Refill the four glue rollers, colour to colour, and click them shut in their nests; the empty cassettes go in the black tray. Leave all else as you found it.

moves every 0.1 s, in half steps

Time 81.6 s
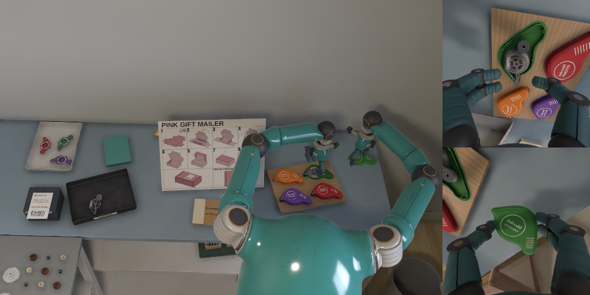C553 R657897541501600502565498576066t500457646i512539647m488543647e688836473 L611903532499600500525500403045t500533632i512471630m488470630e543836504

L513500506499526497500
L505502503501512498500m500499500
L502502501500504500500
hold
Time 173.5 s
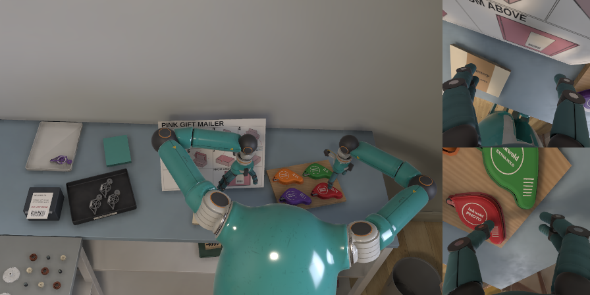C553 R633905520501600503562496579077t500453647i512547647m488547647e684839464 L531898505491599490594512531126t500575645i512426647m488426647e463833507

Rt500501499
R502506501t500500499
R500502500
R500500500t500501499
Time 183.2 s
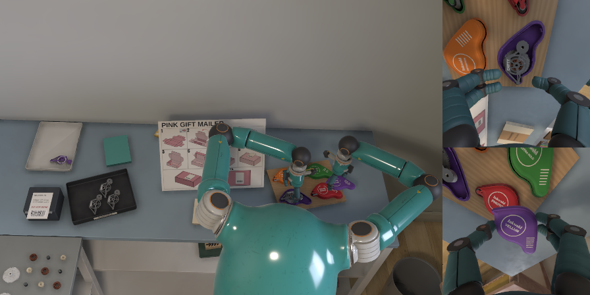C553 R629896510502600502564497577066t500458645i512539646m488544647e686835462 L585903501499600500519500402046t500533632i512470630m488470630e513840520

L505502503499514497500t500499498i500499501m500499501
Li500499500
L500502500
hold
hold
L500500500
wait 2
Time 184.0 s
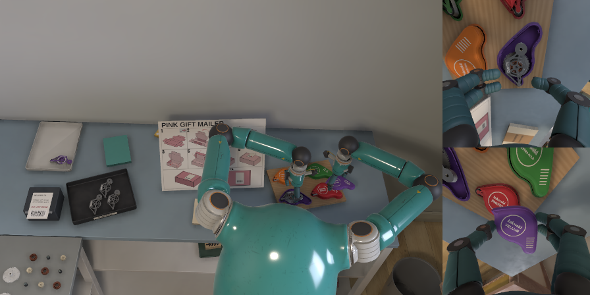C553 R629897510502600502564497577066t500458645i512539646m488544647e686835462 L585903501500600500515500401046t500532630i512469630m488469631e513840520

hold
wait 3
L502512501
L505526503
L506536501500498500500
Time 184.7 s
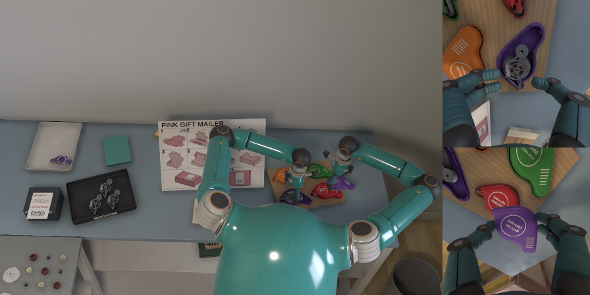C553 R629897510502600502564497577066t500458645i512539646m488544647e686835462 L586907501500600500515500401046t500532630i512469630m488469631e513842519

L506538501
L504532502500498500500
L502522501
L500510500
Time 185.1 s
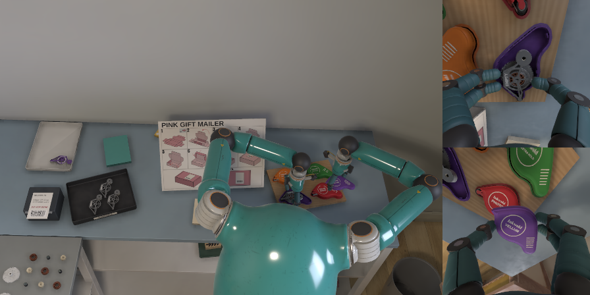C553 R629897510502600502564497577066t500458645i512539646m488544647e686835462 L586913501500600500517500401046t500532630i512469630m488469631e514846519

L500504500
R501500498
hold
Lt500498500i500504500m500504500
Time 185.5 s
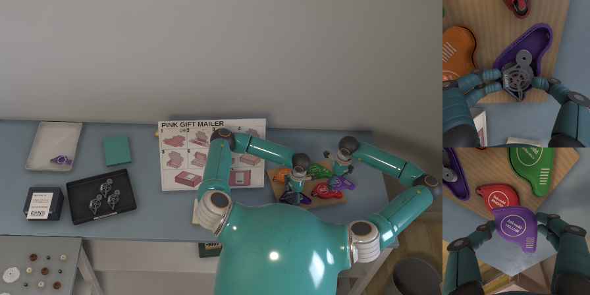C553 R629897510502600502564497577066t500458645i512539646m488544647e686835462 L586913502500600500517500401046t500532630i512469630m488469631e514846519

Lt500497500i500505500m500505500
Lt500493500i500505500m500505500
Li500505500m500505500
Lt500500499i500500501m500501500
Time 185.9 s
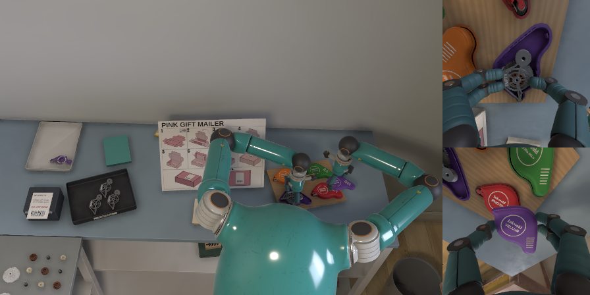C553 R629897510502600502564497577066t500458645i512539646m488544647e686835462 L587913501500600500517500401038t500528630i512473631m488473631e514846519

Lt500499499i500502500m500502499
Lt500498498i500503498m500503498
L496500498t500496499
L495500497500502500500i500503499m500503499
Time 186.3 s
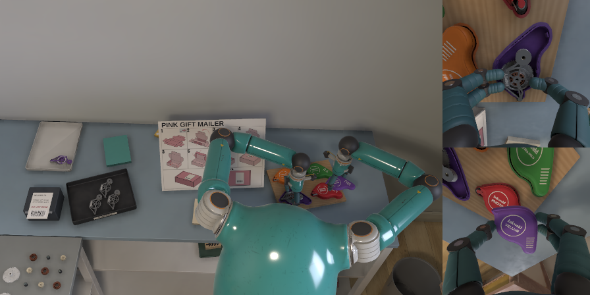C553 R629897510502600502564497577066t500458645i512539646m488544647e686835462 L586913501500600500516500401036t500528629i512474630m488475630e514846519

L493502496500504500500
L492504498
L494504499
hold
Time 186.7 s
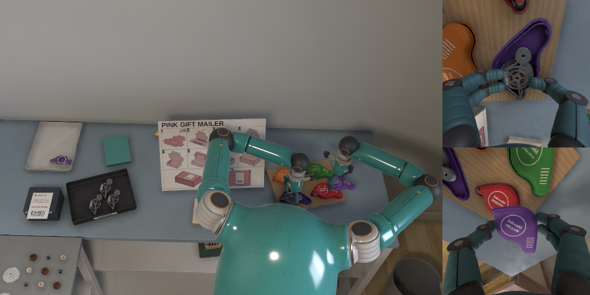C553 R629897510502600502564497577066t500458645i512539646m488544647e686835462 L585913501501600500515500401035t500527629i512475630m488475630e513846519

L496500498
L496498498
L498492499
L498488499
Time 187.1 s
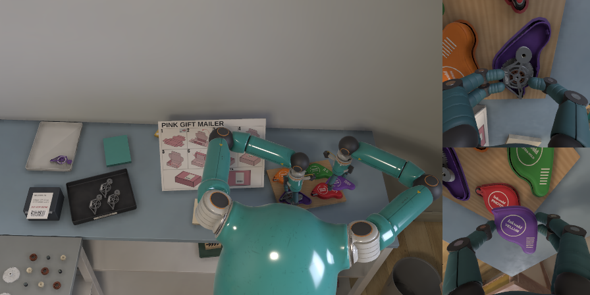C553 R629897510502600502564497577066t500458645i512539646m488544647e686835462 L585912501500600500515500401035t500527629i512475630m488475630e513846519

hold
hold
hold
L500486500
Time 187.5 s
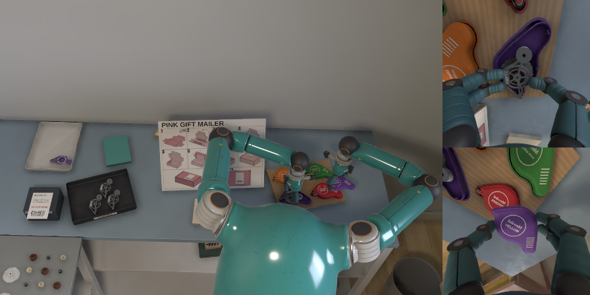C553 R629897510502600502564497577066t500458645i512539646m488544647e686835462 L585911501500600500515500401035t500527629i512475630m488475630e513845519

L498470499
L494448499
L480438499499496502500
L453450501500490500500
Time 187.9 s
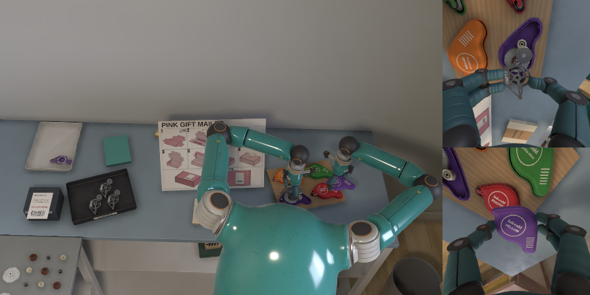C553 R629897510502600502564497577066t500458645i512539646m488544647e686835462 L582900501500600500517500401035t500527629i512475630m488475630e511839520

L423474502500486500500
L399490501500482500500
L386498501499478502500e383484484
L379500500499478502500e376482471
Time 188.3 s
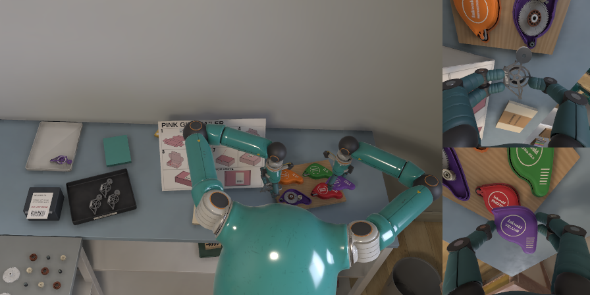C553 R629897510502600502564497577066t500458645i512539646m488544647e686835462 L562897501500600501529501404035t500527629i512475630m488475630e490836518

L379502500499478502500e371482458
L379502500498476499500e375480441
L378500501498476499500e376472426
L380500502499478502500
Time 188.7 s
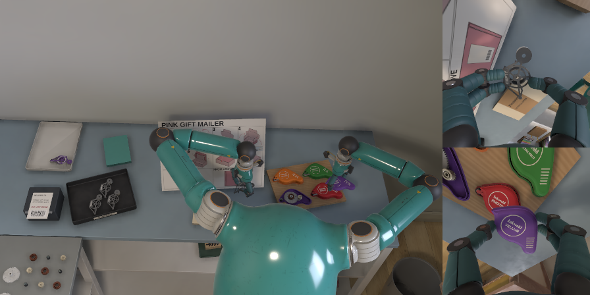C553 R629897510502600502564497577066t500458645i512539646m488544647e686835462 L532897501501600500547500412035t500527629i512475630m488475630e461831506

L380500502499478502500
R500500500 L379500500500476500500
L378500501500476500500
L380500502499478502500
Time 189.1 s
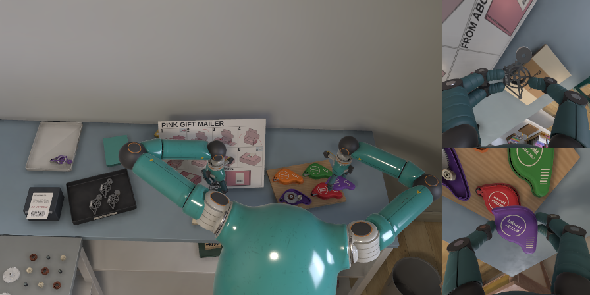C553 R629897510502600502564497577066t500458645i512539646m488544647e686835462 L505898502500600500562500421035t500527629i512475630m488475630e439821481

L380500502499476502500
L380500502500476500500
L380500502500478500500
L378500501502478501500e496458406
